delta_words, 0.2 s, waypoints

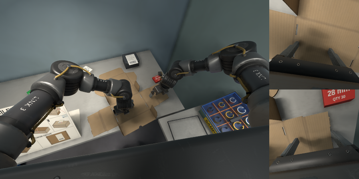R 164 729 443, -15 97 19, 87 4 49, 110. L -74 741 311, -9 98 19, 89 0 46, 101. Base. Head -9 57. Camera 757, 0 84 54, 100 0 0

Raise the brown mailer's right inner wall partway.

R left 4 up 10 near 3 tipaway 7 tipleft 6 L down 10 away 2 cw 1 close 1 B500500500
